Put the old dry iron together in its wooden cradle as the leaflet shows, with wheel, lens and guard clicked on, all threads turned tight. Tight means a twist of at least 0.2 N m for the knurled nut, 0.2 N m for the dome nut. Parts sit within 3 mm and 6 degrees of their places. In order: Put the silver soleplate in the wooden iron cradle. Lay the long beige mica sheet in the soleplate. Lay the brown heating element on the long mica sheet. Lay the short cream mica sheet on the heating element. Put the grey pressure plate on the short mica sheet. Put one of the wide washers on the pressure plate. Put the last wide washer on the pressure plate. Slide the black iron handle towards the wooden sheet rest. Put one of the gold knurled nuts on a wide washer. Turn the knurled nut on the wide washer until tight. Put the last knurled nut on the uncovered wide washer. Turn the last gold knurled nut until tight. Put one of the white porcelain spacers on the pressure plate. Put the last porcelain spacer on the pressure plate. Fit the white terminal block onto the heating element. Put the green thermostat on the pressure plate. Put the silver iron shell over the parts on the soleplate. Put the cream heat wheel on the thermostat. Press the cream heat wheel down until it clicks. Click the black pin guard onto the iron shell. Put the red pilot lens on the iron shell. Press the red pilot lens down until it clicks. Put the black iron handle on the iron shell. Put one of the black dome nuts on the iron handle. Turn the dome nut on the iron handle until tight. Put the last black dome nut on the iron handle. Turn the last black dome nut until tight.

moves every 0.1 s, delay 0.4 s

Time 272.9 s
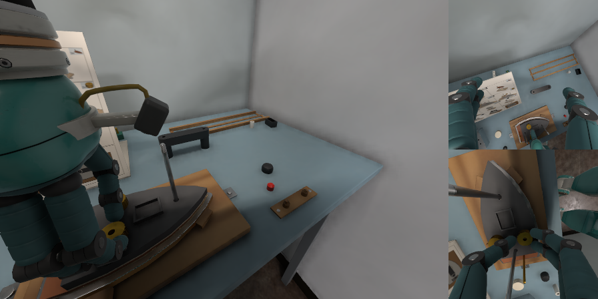C532 R470540274500600500550500413022t500480644i512519646m488520646e530442290 L441458328499586550599494512126t500575645i512426647m488426647e389433252 E492532

hold
Rt500504500i500497500m500497500
Rt500505500i500496501m500495500
R500500500500501501500t500505500m500494500
R500500500500505501500t500505500i500496500m500495500
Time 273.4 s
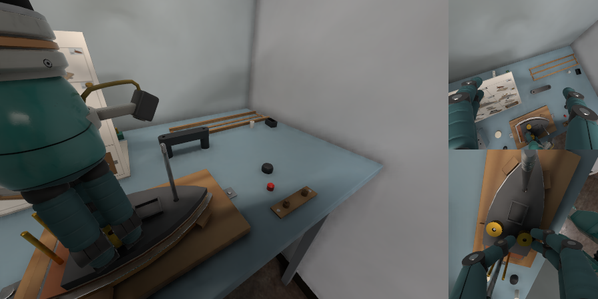C532 R469540274500600500577500437024t500479646i512520646m488521647e531444291 L441458328499586550599494512126t500575645i512426647m488426647e389432252 E492532

R500500500500511500500t500501500i500499500m500499500e497495497
R500500500500526500500t500505498i500496498m500497498
R500500500500542500500t500509496i500493497m500494497
R500500500500549499500t500511495i500491496m500491496
R500500500500550499500i500492497m500492497
R501499500500551500500
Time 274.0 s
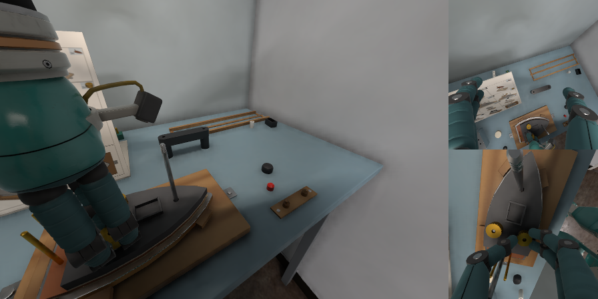C532 R469540274500600500569500427017t500483646i512517647m488517647e530442290 L441458328499586550599494512126t500575645i512426647m488426647e389432252 E492532

R501499500500551500500
R500499500500551500500e492486490
R500499500500547500500
R500499500500529500500
R499499501500511500500
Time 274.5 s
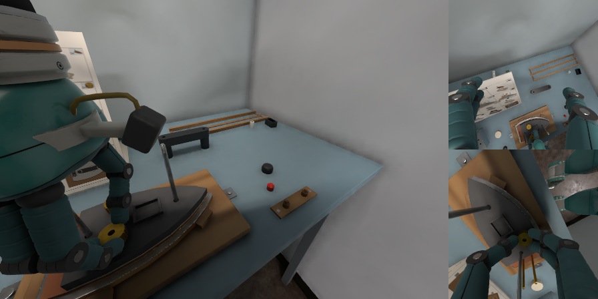C532 R470541274500600500483500401014t500484645i512516646m488515646e528437287 L441458328499586550599494512126t500575645i512426647m488426647e389433252 E492532

hold
hold
R499499500500496500500t500508497i500494498m500494498
R499499500500489500500t500503499i500498499m500498499
R499499501500473500500t500499500i500501500m500501500
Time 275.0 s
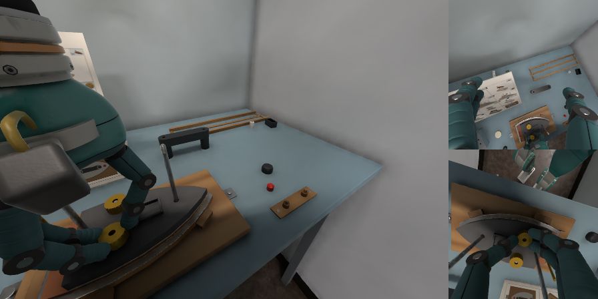C532 R470541274500600500434500425014t500484645i512516646m488515646e525434284 L441458328499586550599494512126t500575645i512426647m488426647e389433252 E492532

R499499501500457500500t500498500i500502500m500503500
R499500500500450501500t500497500i500503500m500504500
R500501499500450500500
R500501500500450500500t500498500
R499500500500449500500
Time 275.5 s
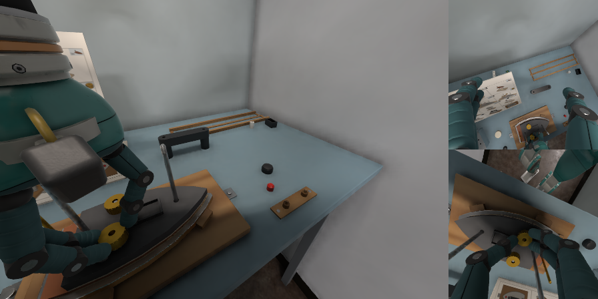C532 R470541274500600500458500409017t500483645i512518647m488516646e527436286 L441458328499586550599494512126t500575645i512426647m488426647e389433252 E492532

R500500499500449500500t500498500
R500500499500453500500i500501500m500501500
R500500500500471500500
R500500500500489500500
Re499496499
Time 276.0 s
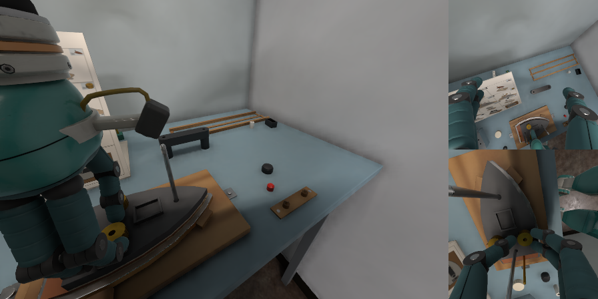C532 R469541274500600500550500413023t500480645i512520646m488520646e530443290 L441458328499586550599494512126t500575645i512426647m488426647e389433252 E492532

hold
hold
Rt500504500i500496500m500497500
R500500500500501501500t500505500i500495500m500496500
R500501500500504501500t500505500
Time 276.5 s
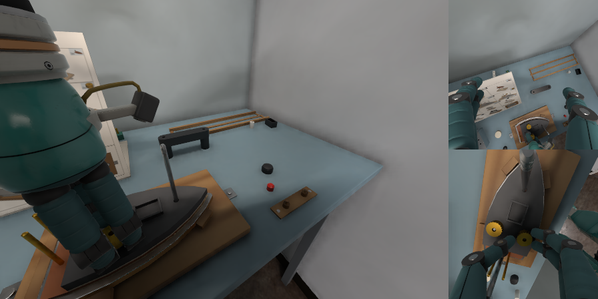C532 R469540274500600500577500437025t500478645i512521647m488520646e531443290 L441458328499586550599494512126t500575645i512426647m488426647e389433252 E492532

R500501501500510500500t500505500i500498500m500496500
R500500501500526499500t500499500i500501500m500496501
R500500501500542499500t500501499i500499499m500501500
R501500500500550500500t500505498i500495499m500497499
R501500500500551500500t500510497i500492498m500494498
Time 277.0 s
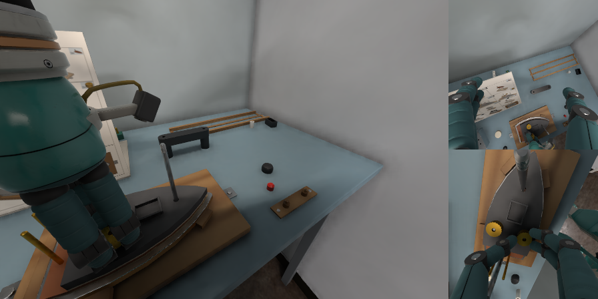C532 R469540274499600500574501433018t500482646i512518647m488517646e531443290 L441458328499586550599494512126t500575645i512426647m488426647e389432252 E492532

R501500500500550500500m500493497
R500500500500550500500m500492497e492487491
R500500500500551500500t500508497m500493497
R500500500500547500500
R500500500500529500500
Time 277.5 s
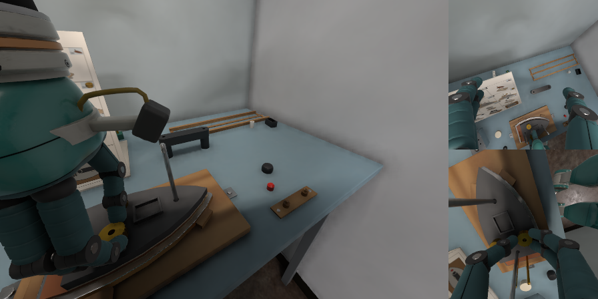C532 R470540274500600500502500400015t500484645i512516646m488517647e529438288 L441458328499586550599494512126t500575645i512426647m488426647e389432252 E492532

R499499500500511500500t500509497i500494498
Rt500510496i500493498m500492497
hold
R499500501500499500500t500508497i500495498m500494498
R499500501500496500500t500503499i500498499m500498499
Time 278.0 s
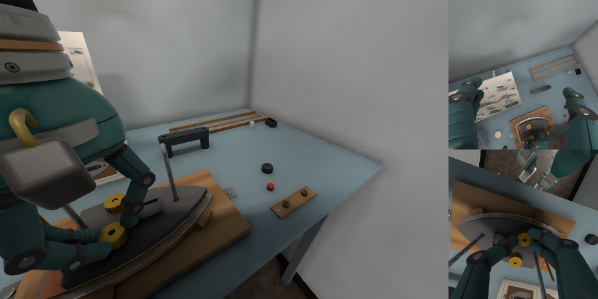C532 R470541274500600501434501424014t500484645i512516646m488516646e525433284 L441458328499586550599494512126t500575645i512426647m488426647e389433252 E492532

R499500501500489500500t500499500i500501500m500501500
R499500500500473500500t500498500i500502500m500502500
R499500500500458500500t500497500i500503500m500504500
R499500500500451500500t500497500i500503500
R499500500500450500500
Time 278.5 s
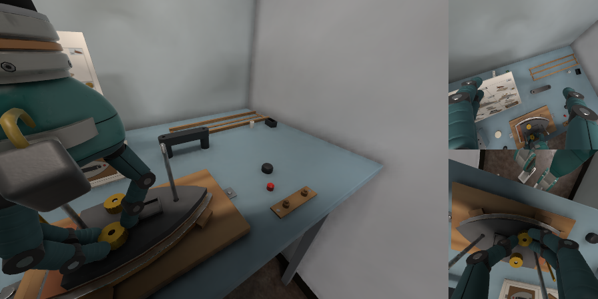C532 R470541274500600501440501420016t500483645i512516646m488517646e525434285 L441458328499586550599494512126t500575645i512426647m488426647e389433252 E492532

R500500500500449500500m500501500
R500500500500449500500t500499500
R500500499500449500500t500499500
R499500500500453501500
R499500500500471501500
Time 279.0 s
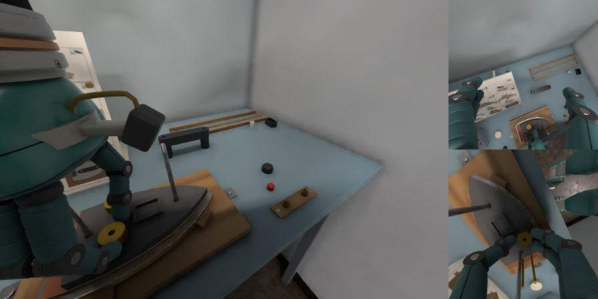C532 R470540274500600501523501403023t500479646i512520647m488520646e529440289 L441458328499586550599494512126t500575645i512426647m488426647e389433252 E492532

R500501500500490500500i500501500
hold
hold
Rt500505500i500496500m500497500
R500499499i500495500m500496500
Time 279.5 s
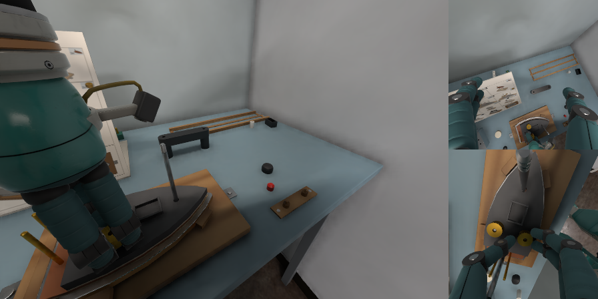C532 R469540274499600500577501436024t500479646i512520647m488520646e531444291 L441458328499586550599494512126t500575645i512426647m488426647e389433252 E492532

R500499499500504500500t500505500i500495500e498496498
R500500500500510500500t500505500i500495500m500496500e497495497
R500500500500526499500t500501500i500499500m500496501
R501500500499542499500t500502499i500499499m500501500
R501501500500549500500t500506498i500496499m500498499
R501500501500550500500t500510496i500493497m500495497
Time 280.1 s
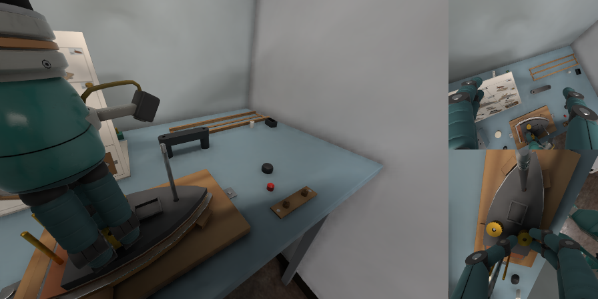C532 R469540274500600500574501433017t500483646i512517647m488517646e531443290 L441458328499586550599494512126t500575645i512426647m488426647e389432252 E492532

R501500500500551500500t500512495i500491497m500492497
R500500500500551500500i500491497
R500499500500551500500t500508497i500493498m500495499e492486491
R500499500500547500500
R500499500500529500500
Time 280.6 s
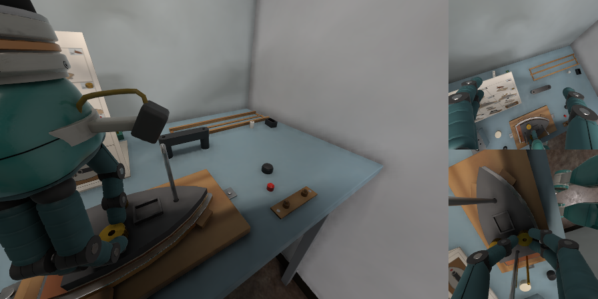C532 R470541274500600500502500400015t500484646i512516647m488516646e529439288 L441458328499586550599494512126t500575645i512426647m488426647e389433252 E492532

R499499500500510500500m500495498
R499500500
hold
Rt500507497i500494498
R499500500500496500500t500502499i500498499m500499499
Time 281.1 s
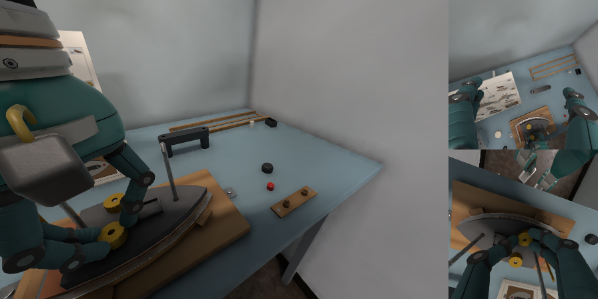C532 R470540274500600500434500425014t500484645i512516647m488516646e526434284 L441458328499586550599494512126t500575645i512426647m488426647e389432252 E492532

R499500500500489500500t500499500i500501500m500501500
R499499500500473500500t500498500i500503500m500503500
R499500500500458500500t500497500i500504500m500504500
R500500500500451500500t500497500i500504500m500504500
R500500500500450500500
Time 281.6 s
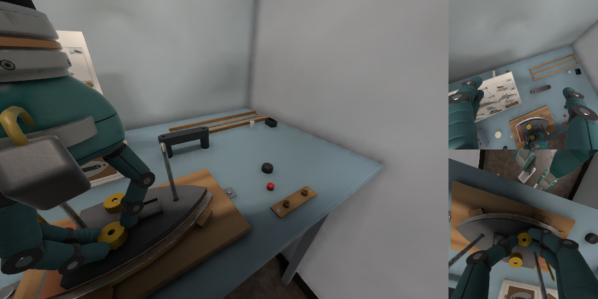C532 R470540274500600500440500420016t500483646i512517647m488516646e526434285 L441458328499586550599494512126t500575645i512426647m488426647e389432252 E492532

R500500500500449500500t500498500i500501500
R499501500500449500500
R499501500500450500500
R500500500500453501500e504507503
R500500499500471501500
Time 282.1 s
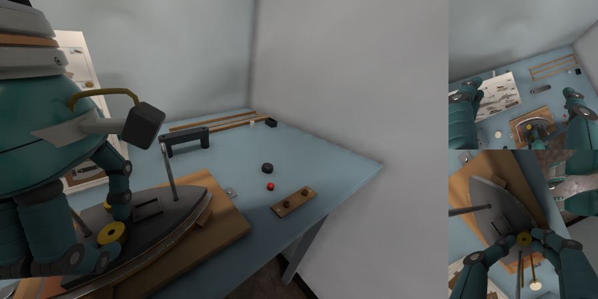C532 R470540274500600500524500403025t500479646i512521647m488520646e529440289 L441458328499586550599494512126t500575645i512426647m488426647e389432252 E492532

R500500499500490500500
hold
hold
Rt500505500i500495500m500497501
Rt500506500m500496501
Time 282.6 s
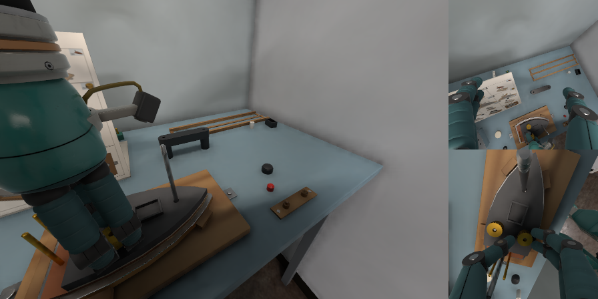C532 R469541274500600500577500436025t500478646i512521647m488521646e531444291 L441458328499586550599494512126t500575645i512426647m488426647e389433252 E492532

Rt500506500i500494500
Rt500506500i500494500m500494500
Rt500501499i500499499m500494499
Rt500503499i500498499m500498499
Rt500507497i500495498m500496498
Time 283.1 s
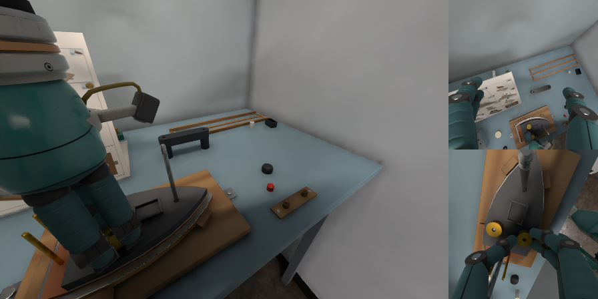C532 R469541274500600500577500436018t500483646i512517647m488518647e531444291 L441458328499586550599494512126t500575645i512426647m488426647e389433252 E492532

Rt500511496i500492497m500494497
Rm500494498
R500500500500504500500t500509497
R500500500500510500500i500493498
R500499500500526500500
R501499501500542500500
R501500500500550500500
R501500500500551499500
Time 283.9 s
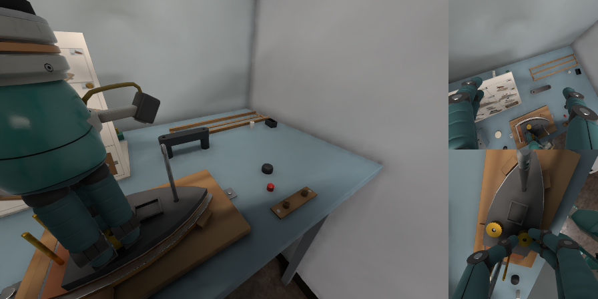C532 R469541274500600500574500433014t500484646i512516647m488516647e531444290 L441458328499586550599494512126t500575645i512426647m488426647e389433252 E492532

R501500500499550500500e493488493
R500499500500550500500
R500499500500550500500
R500499500500548500500
R500500500500530500500
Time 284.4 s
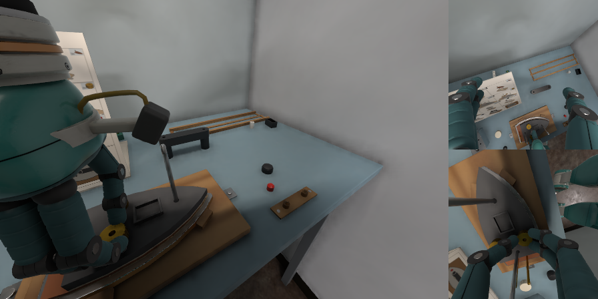C532 R470541274500600500502500400014t500484646i512516647m488516647e528439288 L441458328499586550599494512126t500575645i512426647m488426647e389433252 E492532

Rt500510496i500492497m500493497
hold
R499499500500500500500
Rt500508497i500494498m500495498
R499499501500496500500t500503499i500498499m500498499
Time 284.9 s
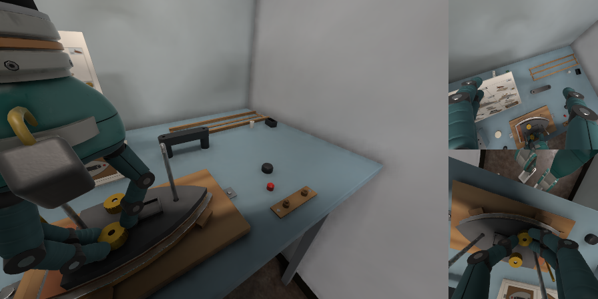C532 R470540274500600500434500424014t500484646i512516647m488516647e526434285 L441458328499586550599494512126t500575645i512426647m488426647e389432252 E492532

R499499501500490500500t500499500i500501500m500501500
R499499500500474500500t500498500i500502500m500502500
R499500500500458500500t500497500i500503500m500503500
R500501500500451500500t500496500i500504500m500505500
R500500500500449500500
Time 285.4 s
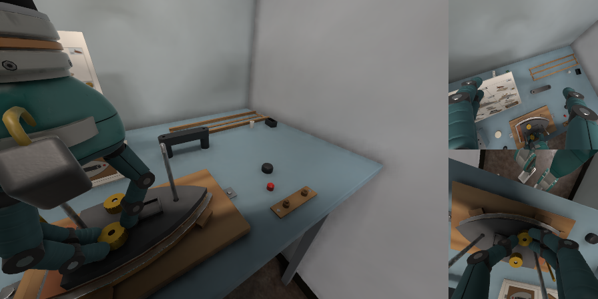C532 R470540274500600500440500420016t500483646i512517647m488516646e526434285 L441458328499586550599494512126t500575645i512426647m488426647e389432252 E492532

R499500500500449500500t500497500i500501500m500502500
R499500500500449500500
R500500499500450500500
R500500499500453500500t500500499
R500501499500471500500
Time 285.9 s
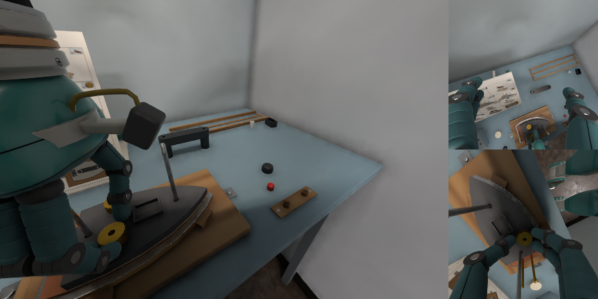C532 R469540274500600500523500403025t500478646i512521647m488521646e529441289 L441458328499586550599494512126t500575645i512426647m488426647e389432252 E492532

R500501500500490500500
hold
hold
Rt500504500i500495499m500496500
Ri500494499m500495500
